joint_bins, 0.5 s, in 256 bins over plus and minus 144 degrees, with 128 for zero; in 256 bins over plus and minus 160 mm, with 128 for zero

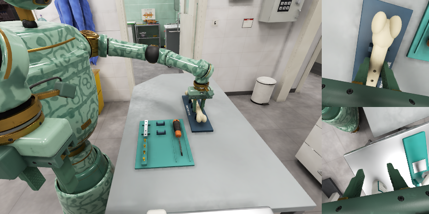R joints 122 67 -98 116 -118 123 -96, 410 -322 1101, 0 -1 -100, 98 21 0, 51. L joints 81 32 -78 61 109 -104 -11, 603 278 891, -1 1 -100, -95 -32 0, 26. Torso joints 320. Base. Camera 634 -413 1345, -26 80 -54, 95 29 -3

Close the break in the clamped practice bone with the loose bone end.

128 128 128 128 128 128 128 117 128 129 128 129 128 128 128 97 128 128 128 128
